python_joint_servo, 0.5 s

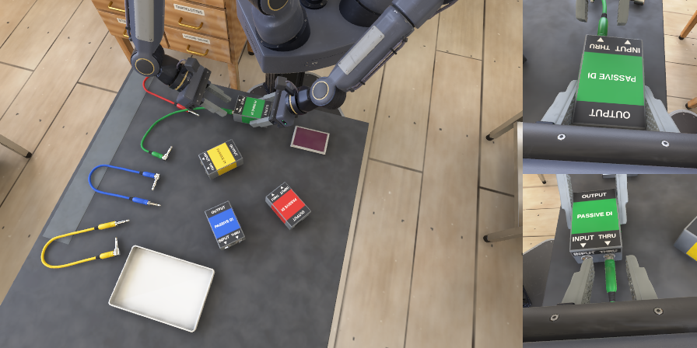R joints 75 23 0 116 35 64 22, 244 -392 48, 42 64 -64, 84 -55 0, 36. L joints -35 74 15 85 40 33 66, 282 -305 22, -42 -65 -63, -84 54 0, 65. Torso joints 499. Camera 726 -466 766, -33 13 -93, 35 94 1
right.servo_j([1.301, 0.396, -0.004, 2.020, 0.604, 1.114, 0.377])
right.gripper.move(0.036)
left.servo_j([-0.610, 1.286, 0.255, 1.477, 0.703, 0.580, 1.144])
left.gripper.move(0.065)
torso.move(0.499)

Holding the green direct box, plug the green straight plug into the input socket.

right.servo_j([1.302, 0.475, -0.004, 2.005, 0.613, 1.062, 0.331])
left.servo_j([-0.610, 1.285, 0.256, 1.478, 0.703, 0.580, 1.143])
left.gripper.move(0.055)
